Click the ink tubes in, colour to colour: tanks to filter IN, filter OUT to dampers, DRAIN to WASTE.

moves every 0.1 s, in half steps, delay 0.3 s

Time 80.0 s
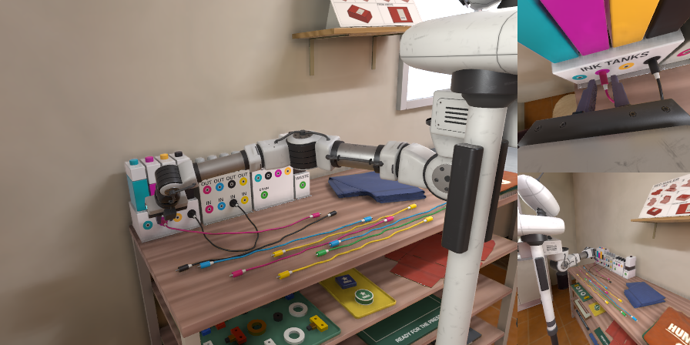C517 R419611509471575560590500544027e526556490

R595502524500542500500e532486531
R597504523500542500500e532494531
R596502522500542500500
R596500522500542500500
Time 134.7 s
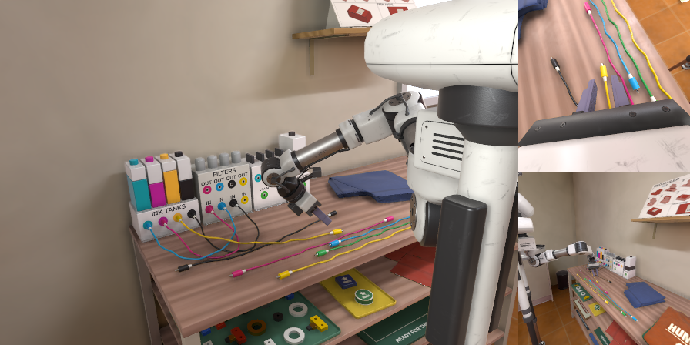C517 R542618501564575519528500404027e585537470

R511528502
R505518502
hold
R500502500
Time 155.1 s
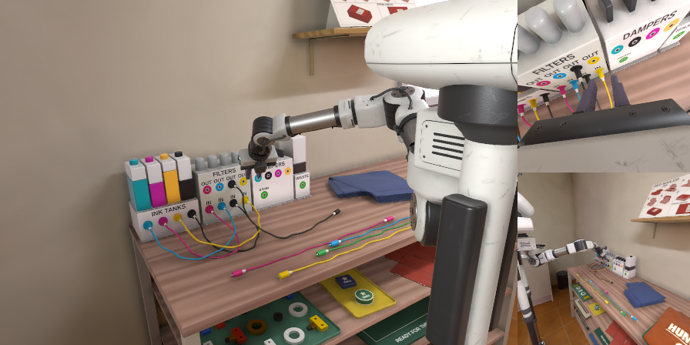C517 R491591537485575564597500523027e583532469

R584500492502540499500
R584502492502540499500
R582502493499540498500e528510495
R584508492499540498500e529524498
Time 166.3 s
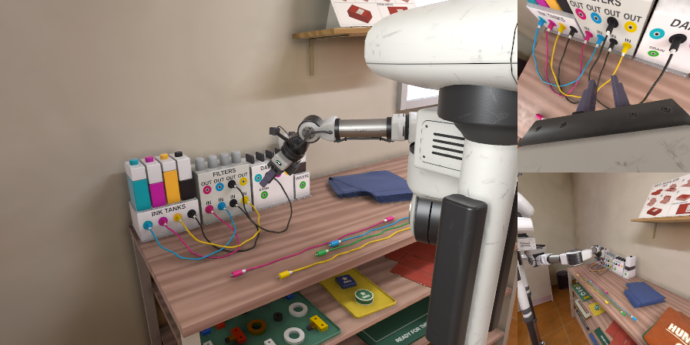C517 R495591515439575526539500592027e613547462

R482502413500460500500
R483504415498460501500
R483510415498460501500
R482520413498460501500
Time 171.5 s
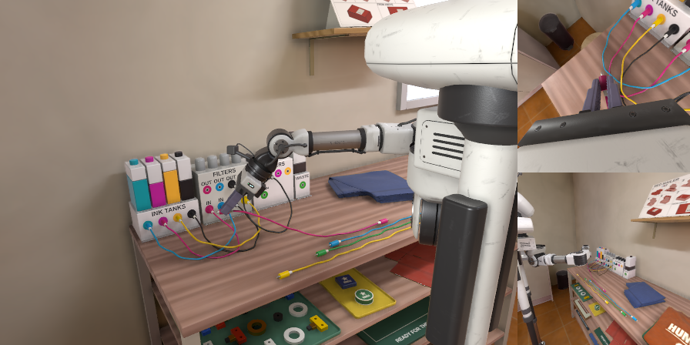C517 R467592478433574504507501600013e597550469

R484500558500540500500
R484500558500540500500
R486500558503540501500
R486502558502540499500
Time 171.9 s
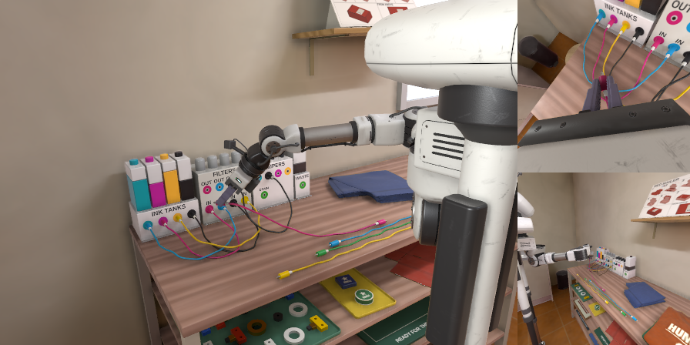C517 R464592490437574522533501594013e591544470

R486500556500538500500
R487502555500538500500
R489504555500540500500
R487504555502540499500
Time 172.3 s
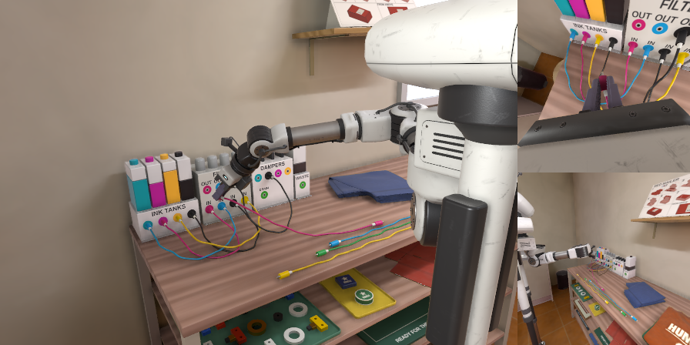C517 R460592501445574538558500582013e583541471

R487506555502538499500
R487510555500538500500
R484518556500532500500
R479526556502522499500
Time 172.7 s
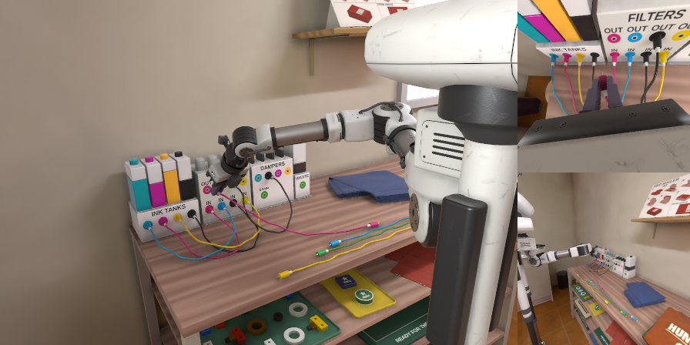C517 R458593513458574552578500563013e572541472

R478528548502512499500
R481522538
R488514525
R493504515
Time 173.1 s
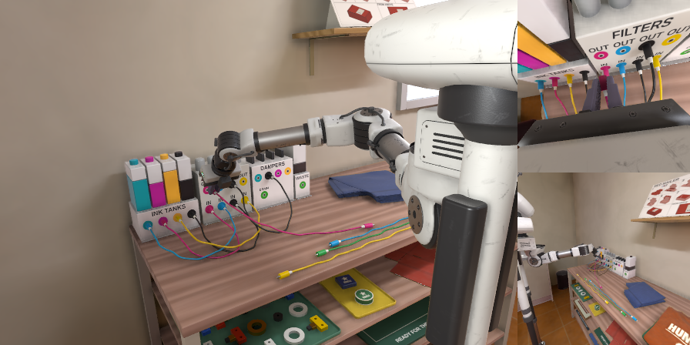C517 R454597524467574559587500549013e562545473

R496500506
R497498503
hold
hold
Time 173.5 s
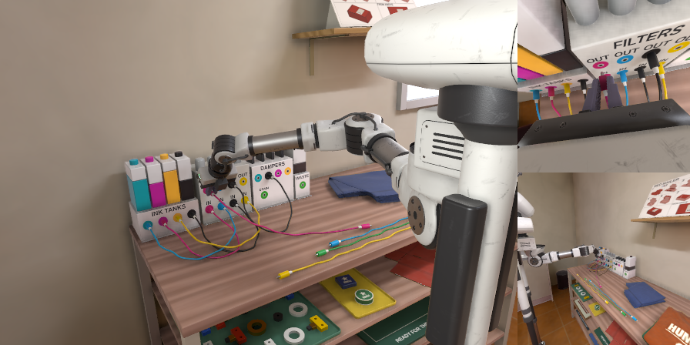C517 R452599528468574559587500548013e559547473

R500500500
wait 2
R498500505
R495500510498502501500
R496500512
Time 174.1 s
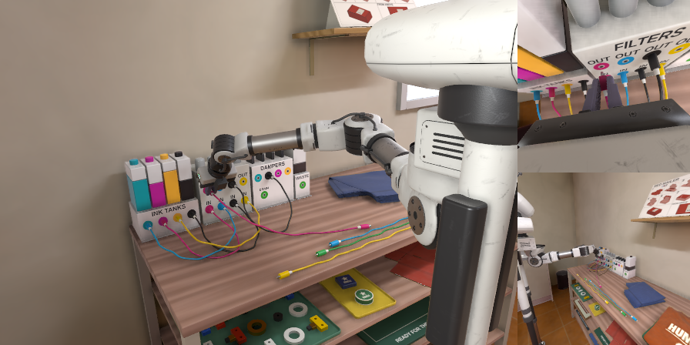C517 R452599528467574559587500549013e559547473

R495500510
R494500508
R494500508
R494502513
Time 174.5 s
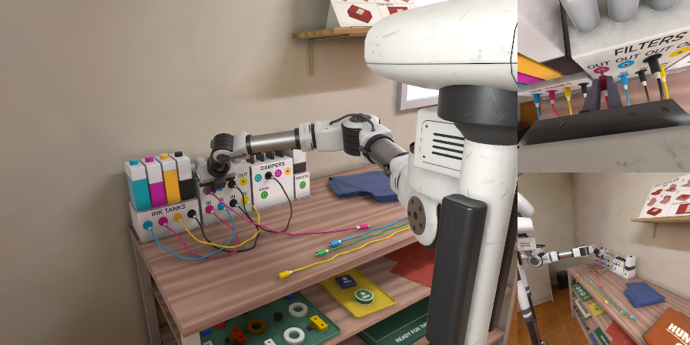C517 R451599530468574559588500548013e557547473

R491502518
R488502521502500499500
R486504526
R485504529
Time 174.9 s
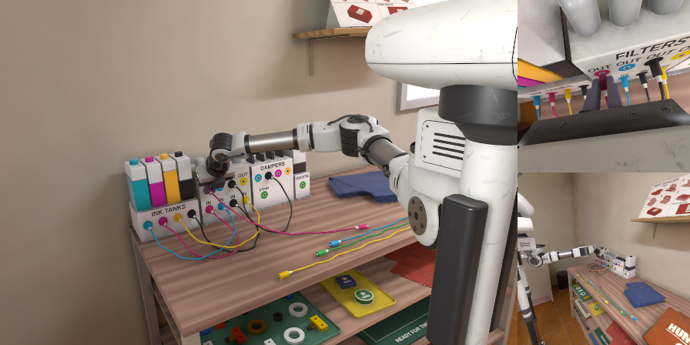C517 R450599531468575558588500548013e555548473

R486504526
hold
hold
R491504518
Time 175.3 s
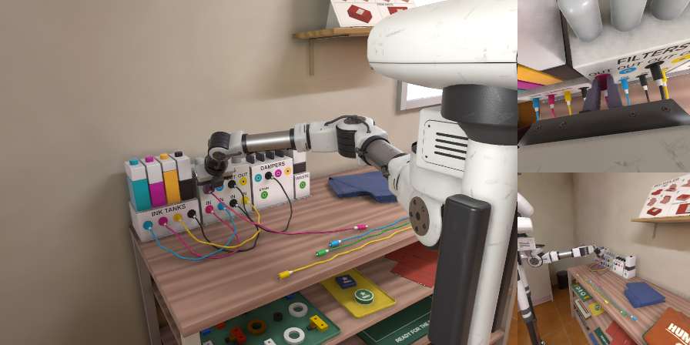C517 R450599532469576558588499548013e553549472

R494502508
R498502501
R502500495
R502500495
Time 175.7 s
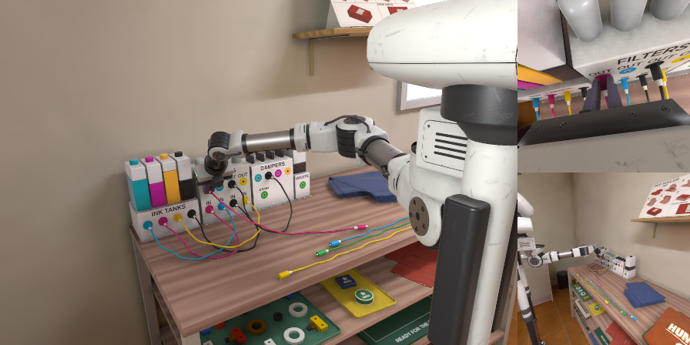C517 R450599532469575558588499547013e554548472

hold
hold
R502500495498500501514
hold
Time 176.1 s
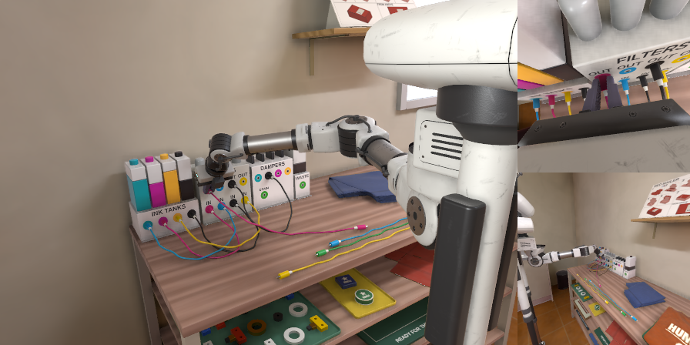C517 R450599532468574559588500548013e555548473

hold
hold
R502498495499500498500
Re499490498
R502492495
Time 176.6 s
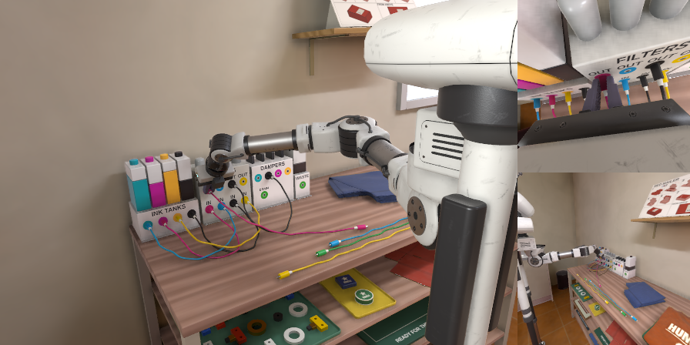C517 R450599532468574559588501548024e556548473

R508472487
R524458477500506500500
R545454472500518500500
R563468474500528500500
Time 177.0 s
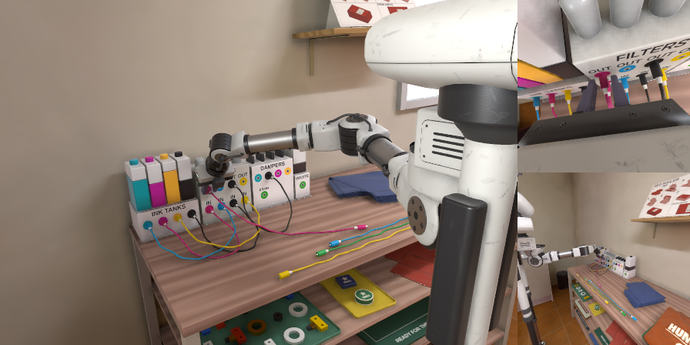C517 R450598531468574559588500548027e556546472

R574484483500536500500
R579498490500540500500
R579504490500540500500
R579504490500542500500
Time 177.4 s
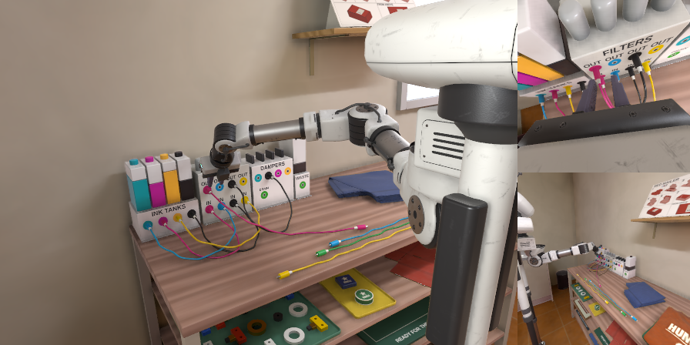C517 R460590526476574563594500535027e563539472

R579502490500542500500
R578500488499542498500
R578502488499540498500
R578502488500540500500
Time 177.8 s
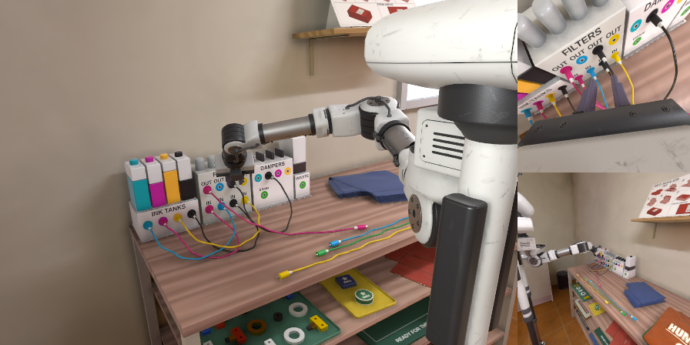C517 R476591524495574567600501507027e569536471

R578500486500540500500e521486495
R580498485500542500500e519484493
R579498483499542498500
R578500486499542498500
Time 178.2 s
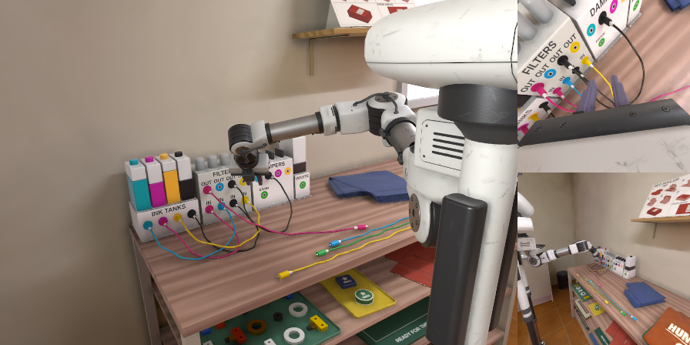C517 R492591521514574566598501479027e574534470

R578500486500540500500
R577500484500540500500
R577500484500540500500
R576502482499542498500
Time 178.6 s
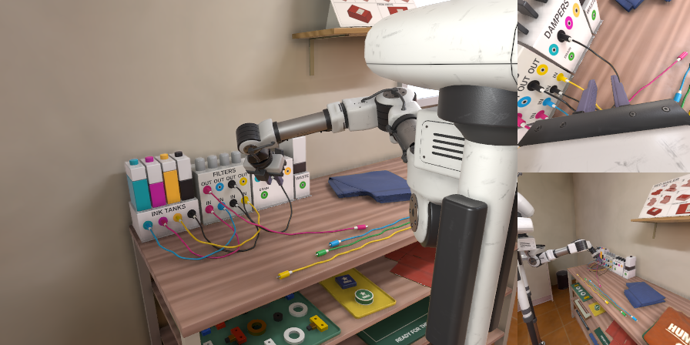C517 R508591518532574559588500452027e578532469

R576506482497542499500
R576512482500540500500e530498494
R576522482500540500500e524484490
R576532482500540500500e525492491
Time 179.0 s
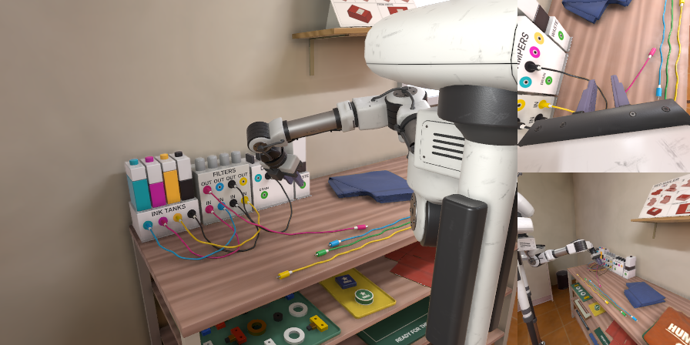C517 R524591515548574547570500429027e584532469

R574544483500542500500e527512497
R574558481500540500500e525512498
R572570481497540499500e518508498
R566568481500536500500
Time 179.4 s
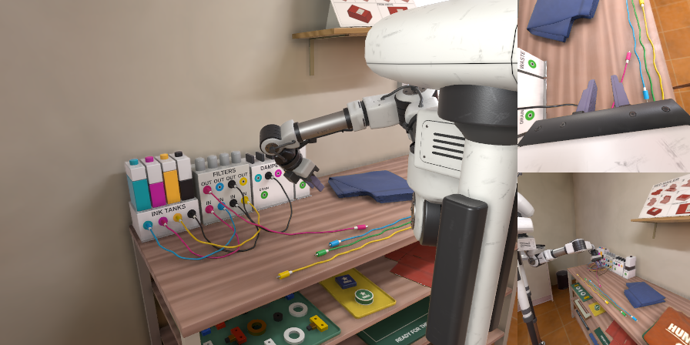C517 R540596511559574532547500412027e590532467

R552562486500530500500
R537544489500520500500
R520524495500512500500
R508510497
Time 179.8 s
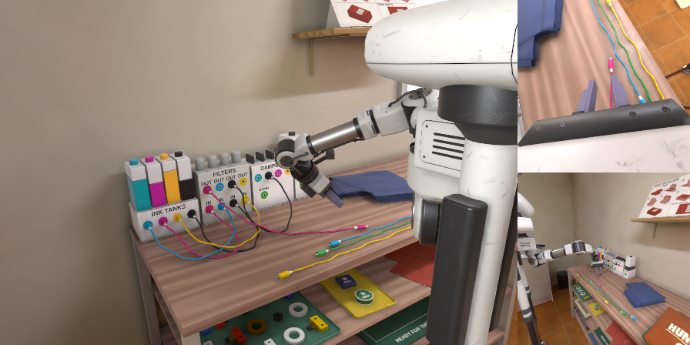C517 R554610507565574515522500402027e594535467

R502504499500502500500
R502502499
hold
hold
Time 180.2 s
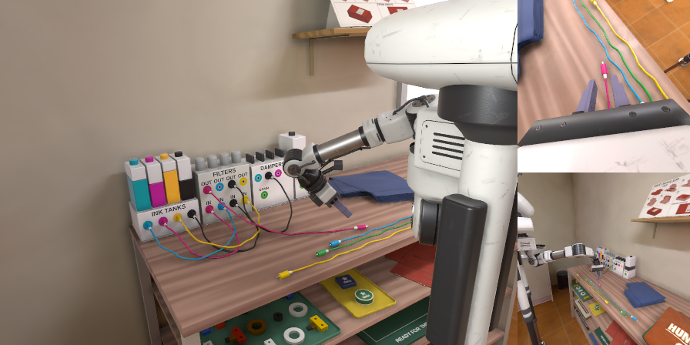C517 R558614506566574510514500401027e596538467

R500500500
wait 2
R513512502
R529526505
R543538508
R548542509
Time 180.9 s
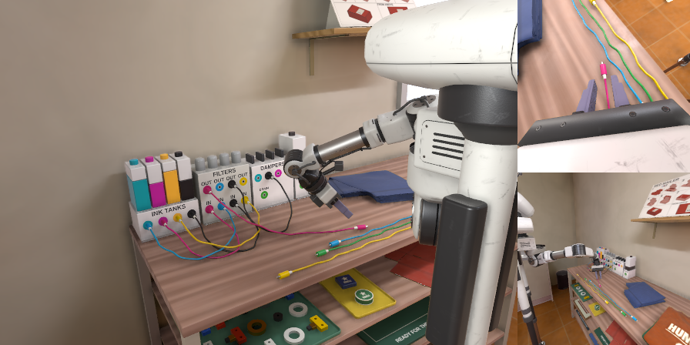C517 R558615506566574509514500401027e596538467

R538542506500502500500
R524540502
R511530501
R504518501
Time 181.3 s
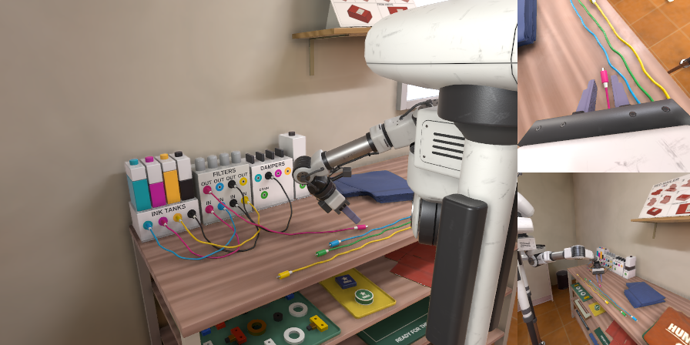C517 R566622508566574509514500401027e601541466

R503506501
hold
R500500500500500500473
hold
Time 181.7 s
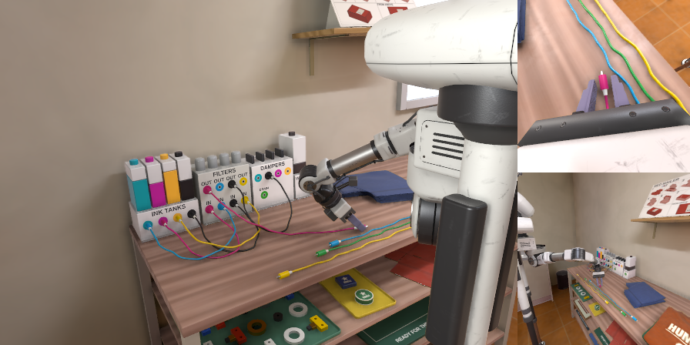C517 R569628508566574509513500401027e602544466

hold
hold
hold
hold
hold
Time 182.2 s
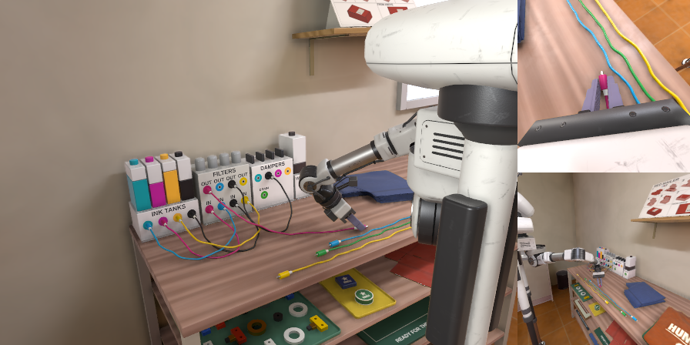C517 R569628508566574509513500401013e602544466

hold
R494482506500492500500
R488460515500484500500
R480434522500476500500
R476418527500470500500
R469408534500466500500
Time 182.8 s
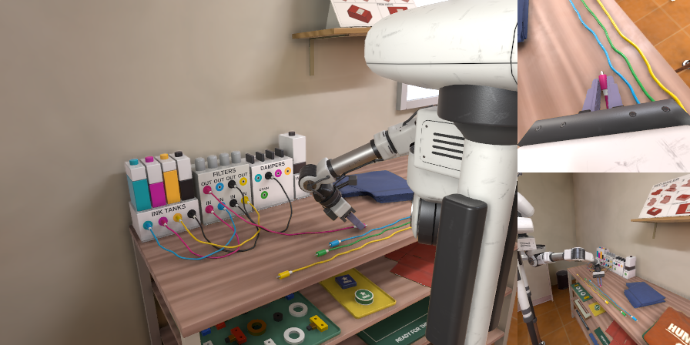C517 R568624510566574512518500402013e601541466

R468406536500464500500
R468414535500462500500
R466426535500460500500e512476485
R466444535500460500500e519504493
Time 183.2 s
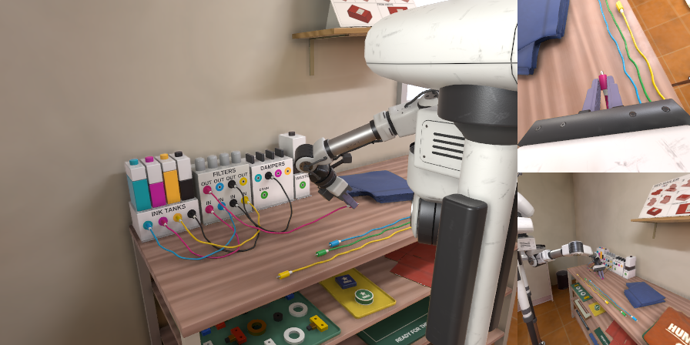C517 R562606516561574527540500408013e601530463

R466460535500460500500
R466476535500460500500e511504496
R463486534500460500500e515520501
R463496534500462500500e517530505
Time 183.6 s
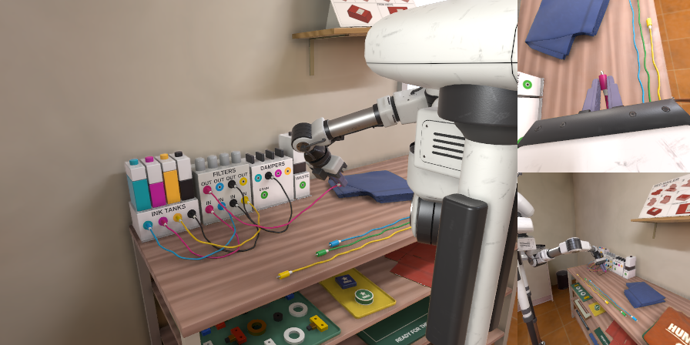C517 R555594523551574543564500423013e604527460

R463500534500462500500
R463500534501460502500
R462500532501460502500
R464500531500460500500
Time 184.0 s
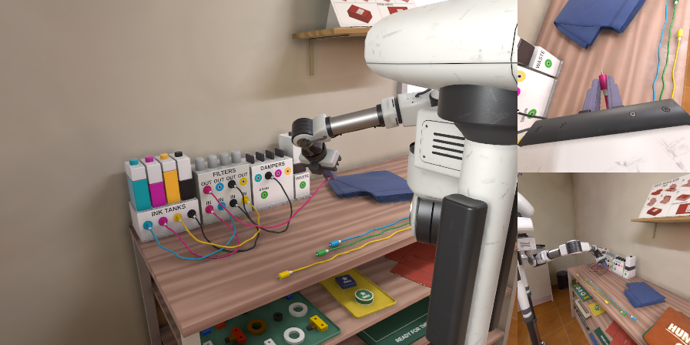C517 R547592530538574555583499444013e606531461

R462500530500460500500
R462500530501460502500
R462500530501460502500
R464502531500460500500
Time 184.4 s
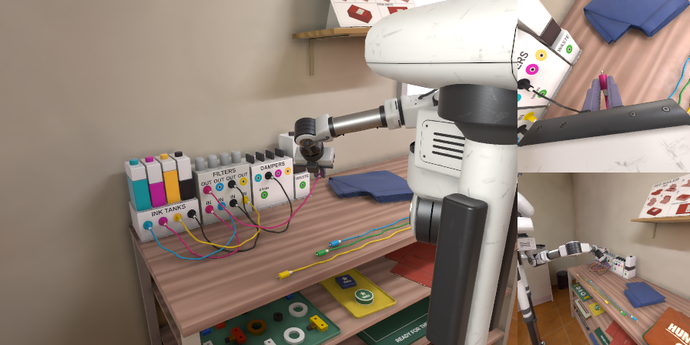C517 R540592536521575563595499469013e607532461

R462502530500462500500
R462502530500462500500
R461502528500460500500
R463504528500460500500
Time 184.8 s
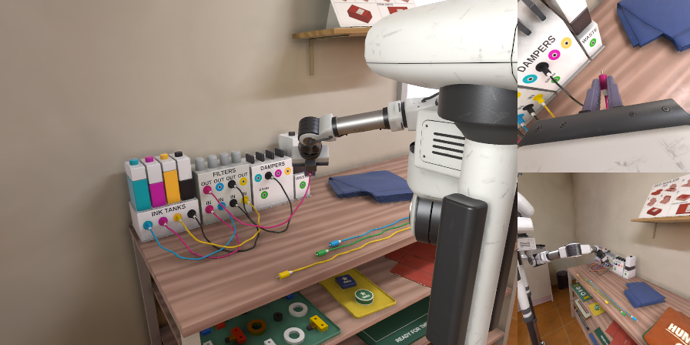C517 R532592542503574567600500497013e609535461

R463504528501460502500
R462506526501460502500
R463508528500462500500
R461516535500468500500
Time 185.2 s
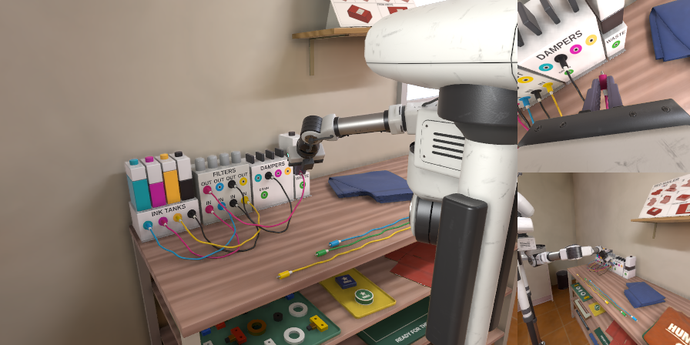C517 R524593548484574565597500524013e609539462

R461526539498474501500
R468530541500484500500
R477524538
R486512526
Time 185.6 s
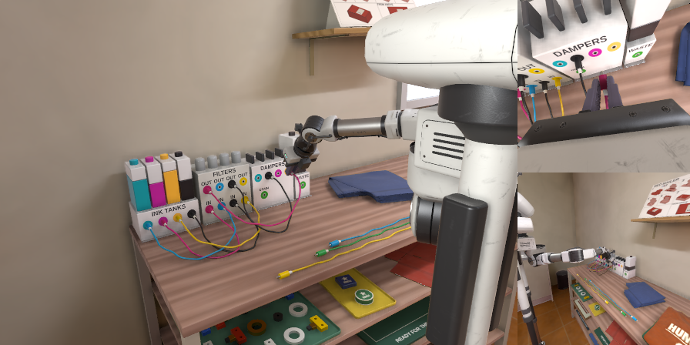C517 R516596555469575559589500546013e605545465

R492504513
R496500506
R499500504
hold
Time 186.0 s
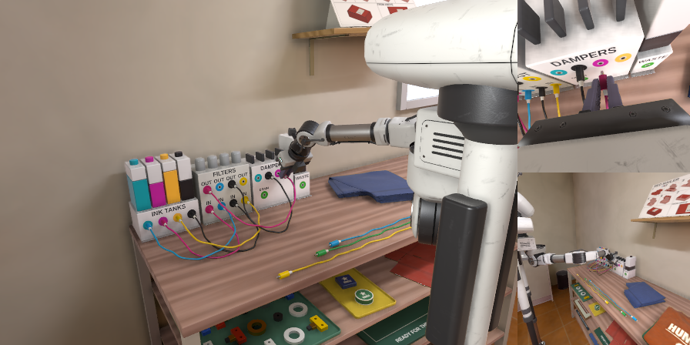C517 R512599561467574559587500549013e600549468

hold
hold
hold
R498498505
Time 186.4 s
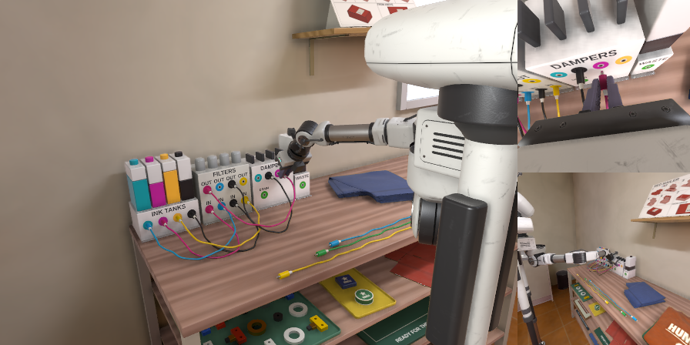C517 R512599561468574559587500548013e600549468

R495498510498498501500
R494498513
R495500510
R494500508
R495500510
R494502513
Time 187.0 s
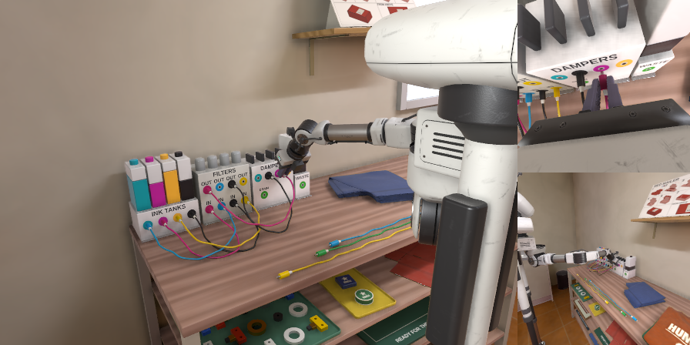C517 R511599563467575558587501549013e598549469

R491502516
R488502521
R488504525
R486504526
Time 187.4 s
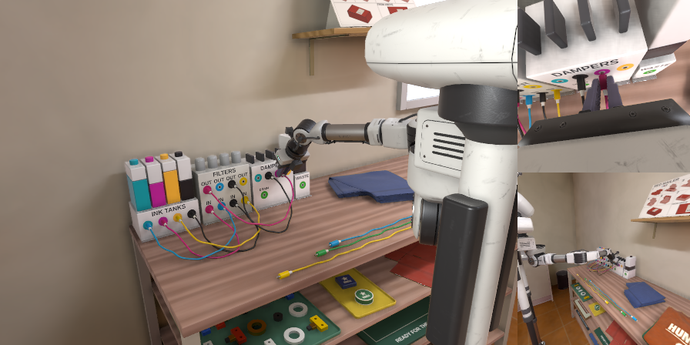C517 R511599565467575557587501549013e595550470

R486504526
hold
hold
R491504518
